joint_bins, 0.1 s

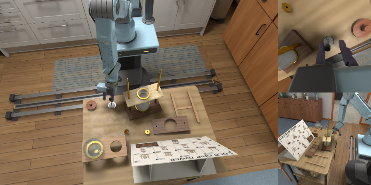R joints 14 45 -1 134 10 -31 10, 491 -124 808, 44 -15 -88, -34 -94 0, 34. Torso joints 530. Base. Camera 1001 -48 1742, -49 8 -87, 15 99 0

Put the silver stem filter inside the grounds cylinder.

128 128 128 128 128 128 128 26 128 128 128 128
